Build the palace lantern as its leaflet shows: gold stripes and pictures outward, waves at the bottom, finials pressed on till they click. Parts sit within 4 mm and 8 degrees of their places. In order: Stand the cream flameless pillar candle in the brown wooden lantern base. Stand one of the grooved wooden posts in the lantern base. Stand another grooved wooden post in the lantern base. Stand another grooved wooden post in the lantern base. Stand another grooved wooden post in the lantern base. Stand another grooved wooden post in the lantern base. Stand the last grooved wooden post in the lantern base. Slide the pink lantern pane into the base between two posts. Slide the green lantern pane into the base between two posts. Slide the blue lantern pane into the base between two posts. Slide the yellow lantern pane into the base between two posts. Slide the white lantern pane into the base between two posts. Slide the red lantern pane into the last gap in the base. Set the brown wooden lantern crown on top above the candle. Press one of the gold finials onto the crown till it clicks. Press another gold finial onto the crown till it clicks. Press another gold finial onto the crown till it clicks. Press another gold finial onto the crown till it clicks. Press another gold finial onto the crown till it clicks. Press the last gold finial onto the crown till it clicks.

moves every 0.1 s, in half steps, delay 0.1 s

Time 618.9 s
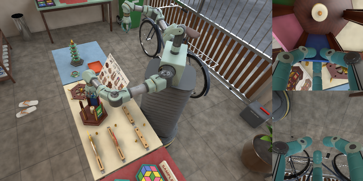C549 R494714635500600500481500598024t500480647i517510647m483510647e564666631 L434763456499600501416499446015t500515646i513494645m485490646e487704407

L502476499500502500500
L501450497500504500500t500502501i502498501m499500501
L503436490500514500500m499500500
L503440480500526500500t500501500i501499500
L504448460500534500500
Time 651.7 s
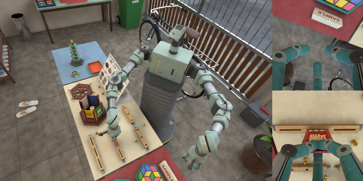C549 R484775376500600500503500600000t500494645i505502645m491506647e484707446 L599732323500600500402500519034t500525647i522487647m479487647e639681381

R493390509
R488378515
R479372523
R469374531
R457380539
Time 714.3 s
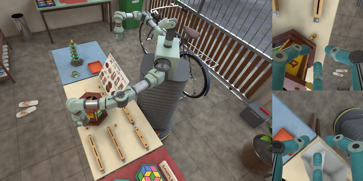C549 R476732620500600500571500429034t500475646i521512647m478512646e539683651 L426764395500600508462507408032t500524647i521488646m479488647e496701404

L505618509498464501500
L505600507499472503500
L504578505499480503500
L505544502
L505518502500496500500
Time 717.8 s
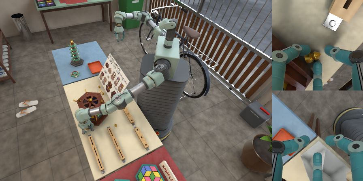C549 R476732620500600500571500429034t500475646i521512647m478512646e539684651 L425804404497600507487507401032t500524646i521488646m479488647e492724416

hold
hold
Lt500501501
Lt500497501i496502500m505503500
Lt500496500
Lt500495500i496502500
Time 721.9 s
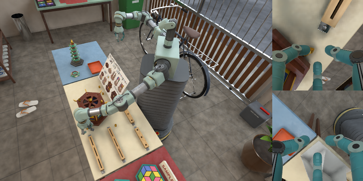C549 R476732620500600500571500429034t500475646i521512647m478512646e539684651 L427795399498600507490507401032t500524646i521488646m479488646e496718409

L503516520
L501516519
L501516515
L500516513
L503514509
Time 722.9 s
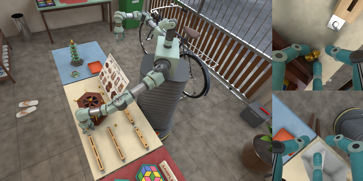C549 R476732620500600500571500429034t500475646i521512647m478512646e539684651 L426803404498600508490507401033t500524646i521488646m479488646e494723413

hold
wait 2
L504502500
L504506500
L505508502
L505504502
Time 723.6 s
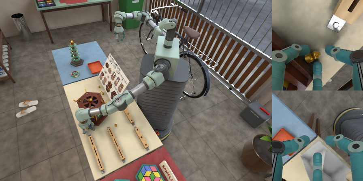C549 R476732620500600500571500429034t500475646i521512647m478512646e539684651 L426804404498600507490507401033t500524646i521488646m479488646e494723414

L505496502
Lt500501501
hold
hold
hold
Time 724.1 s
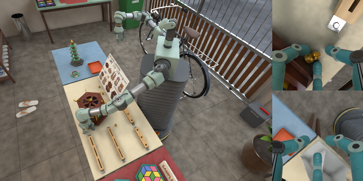C549 R476732620500600500571500429034t500475646i521512647m478512646e539684651 L426804404498600507490507401032t500524646i521488646m479488646e494723414

hold
Lt500495500i496503500m504502500
hold
Lt500495500m504502500
Lt500495500i496502500m504502500
Lt500495500i496502500m504502500
Lt500495500i496502500m504503500
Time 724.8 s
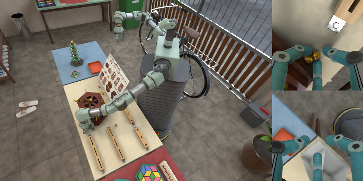C549 R476732620500600500571500429034t500475646i521512647m478512646e539684651 L426804404498600507490507401022t500518647i517490647m483490646e494723414

Lt500495500i496502500m504503500
Lt500495500i495503500m502501500
Lt500499499i498501499
Lt500496498i494503497m506503497
Lt500496497i494503496m507504496
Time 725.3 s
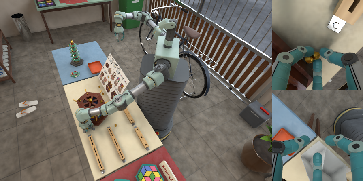C549 R476732620500600500571500429034t500475646i521512647m478512646e539684651 L426804404498600507490507401014t500513647i514492648m486492647e494723414

hold
Lm506503497
hold
hold
hold
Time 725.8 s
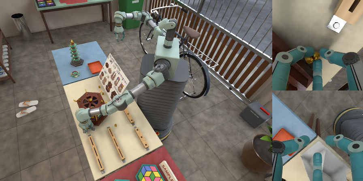C549 R476732620500600500571500429034t500475646i521512647m478512646e539684651 L426804404498600507490507401013t500513646i514492646m487492646e494723414

L504494499
L505494496497500499500
L508494493
L511496489496500500500
L512496485493500498500
L511498483491500499500
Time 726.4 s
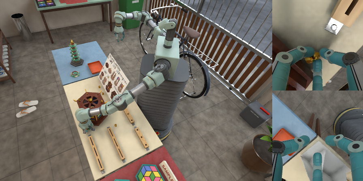C549 R476732620500600500571500429034t500475646i521512647m478512646e539684651 L427804403499600506490506401013t500513646i514492646m487492646e494723413

L509496484493500498500
L510496486493500498500
L509498490
L507498495496500500500
hold
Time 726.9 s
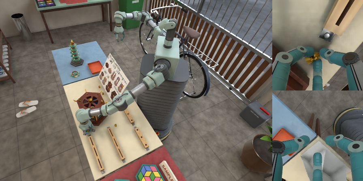C549 R476732620500600500571500429034t500475646i521512647m478512646e539684651 L428804399500600501490501401013t500513646i514492646m487492646e494723413

hold
hold
L506494500
L506490498
L506484498
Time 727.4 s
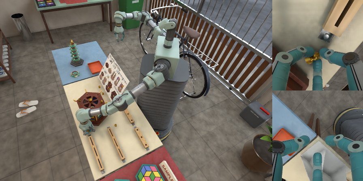C549 R476732620500600500571500429034t500475646i521512647m478512646e539684651 L428804399500600499490499400013t500513646i514492646m487492646e495723412

L504476499
L506464498
L506452493
L507446491
L508446493
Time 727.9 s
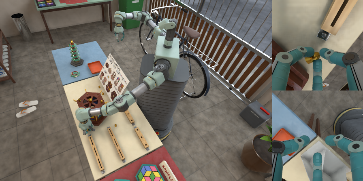C549 R476732620500600500571500429034t500475646i521512647m478512646e539684651 L429799397500600499490499400013t500513646i514492646m487492646e496719408

L507462495
L506480498
hold
hold
hold
hold
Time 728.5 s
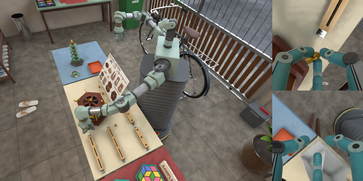C549 R476732620500600500571500429034t500475646i521512647m478512646e539684651 L429792396500600499490499400013t500513646i514492646m487492646e498716405

L507478497489490500500
L516458492477480500500
L530444478468472501500
L547444465468470499500
L568450453467470497500
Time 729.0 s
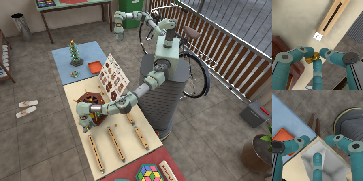C549 R476732620500600500571500429034t500475646i521512647m478512646e539684651 L433785393501599485502485401013t500513646i514492646m487492646e501712401

L581456448468472495500
L593466446467472493500
L598474448469472492500
L604482453469472490500
L606486458468472488500
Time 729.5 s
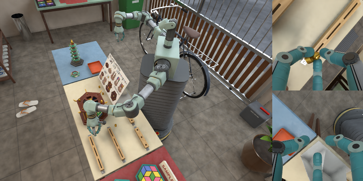C549 R476732620500600500571500429034t500475646i521512647m478512646e539684651 L452777381510592462523461411013t500513646i514492646m487492646e512705390

L609492466467470487500
L611496471469470486500
L612502480471470485500
L611508484470472483500e517492489
L612514490472472483500e505490496
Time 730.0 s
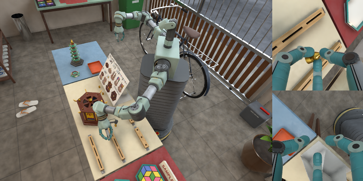C549 R476732620500600500571500429034t500475646i521512647m478512646e539684651 L477776373529579446536439430013t500513646i514492646m487492646e521703383

L612518497471472481500e494492502
L612524503473470480500e489504506
L610532508475470477500
L606542514476470477500
L599550519476472477500
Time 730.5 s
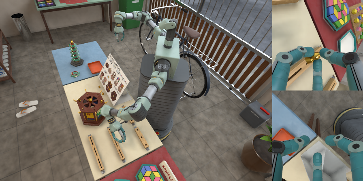C549 R476732620500600500571500429034t500475646i521512647m478512646e539684651 L502782373553560440538420454013t500513646i514492646m487492646e522703383

L580558519478472476500e457548533
L558560517478472476500
L534558511483476478500
L517554506487480483500
L508534504t500497499i493502497
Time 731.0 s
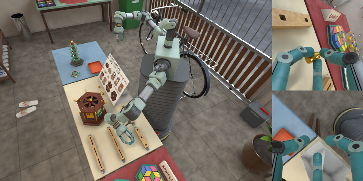C549 R476732620500600500571500429034t500475646i521512647m478512646e539684651 L517794376574538445530408476013t500513646i514492646m487492646e514714390

L505516502497494497500
hold
L503498501
hold
hold
hold
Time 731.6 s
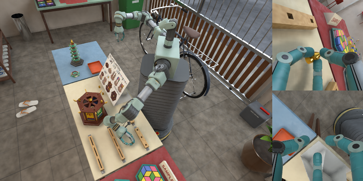C549 R476732620500600500571500429034t500475646i521512647m478512646e539684651 L518798376577535447528406479013t500513646i514492646m487492646e511720394

L499498498
hold
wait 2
L501500502
L501504502
L502508499
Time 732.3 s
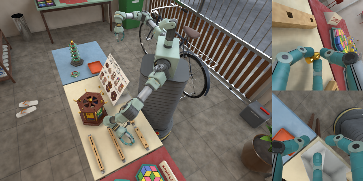C549 R476732620500600500571500429034t500475646i521512647m478512646e539684651 L518798376577535447528406479013t500513646i514492646m487492646e511720394

L502510499
L503510501
L503510501
L503510501
L502512499
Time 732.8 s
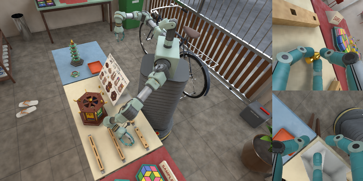C549 R476732620500600500571500429034t500475646i521512647m478512646e539684651 L518801376577535447528406479013t500513646i514492646m487492646e511722395

L503512501
L502496499i495501498
hold
hold
hold
